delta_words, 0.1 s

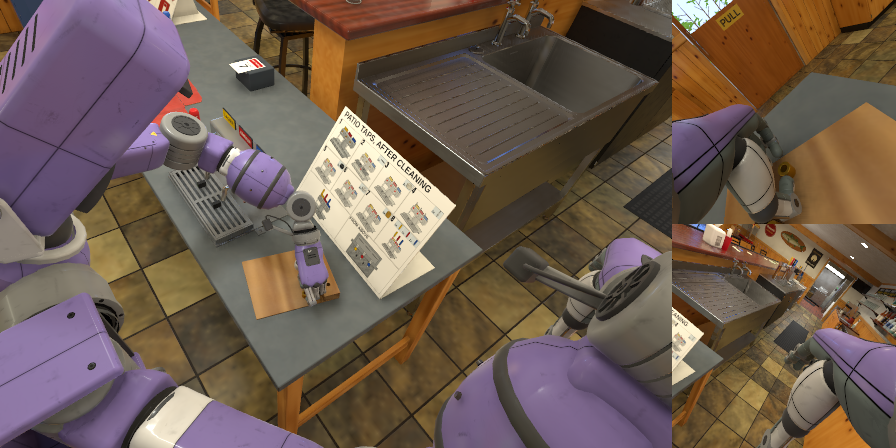R 283 335 209, 12 97 19, 69 -22 69, 96, tips 15 -12 123, 21 106 124, 4 106 125, -12 107 122. L 16 846 517, 3 100 -8, -34 9 94, 15, tips 17 -26 107, 17 -68 108, 6 -43 74, -10 -40 66. Base. Camera 857, 8 75 66, 99 -10 0

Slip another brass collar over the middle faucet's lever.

R right 0 L down 5 tipaway 0m500500500r500500500 B500500500
